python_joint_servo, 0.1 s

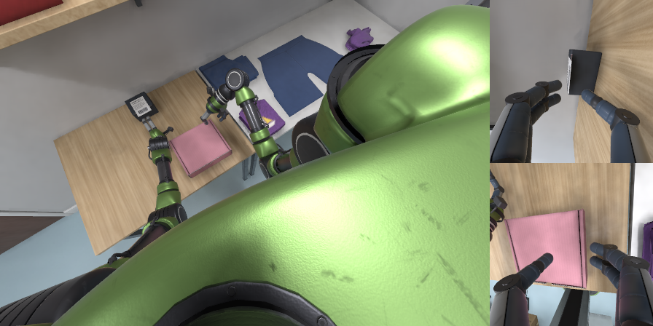R joints 7 7 112 58 -105 103, 518 -151 962, 17 24 -96, 0 -97 -24, 55, tips 0 -36 145, 12 36 147, -12 35 147. L joints -13 14 69 -16 -40 23, 752 119 877, 100 2 -7, -7 0 -100, 30, tips 0 24 145, 12 -23 147, -12 -23 147. Torso joints 653. Base. Camera 77 -30 1629, 26 -18 -95, -56 -83 0
right.servo_j([0.130, 0.122, 1.953, 1.006, -1.829, 1.802])
right.gripper.move(0.055)
right.move_thumb(0.000, -0.036, 0.145)
right.move_index(0.012, 0.036, 0.147)
right.move_middle(-0.012, 0.035, 0.147)
left.servo_j([-0.230, 0.248, 1.209, -0.285, -0.690, 0.396])
left.gripper.move(0.030)
left.move_thumb(0.000, 0.024, 0.145)
left.move_index(0.012, -0.023, 0.147)
left.move_middle(-0.012, -0.023, 0.147)
torso.move(0.653)
base.move(0.000, 0.000, 0.000)

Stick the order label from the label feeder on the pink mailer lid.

right.servo_j([0.130, 0.121, 1.951, 1.006, -1.828, 1.801])
left.servo_j([-0.229, 0.255, 1.200, -0.284, -0.687, 0.395])
left.gripper.move(0.028)
left.move_index(0.012, -0.021, 0.147)
left.move_middle(-0.012, -0.021, 0.147)
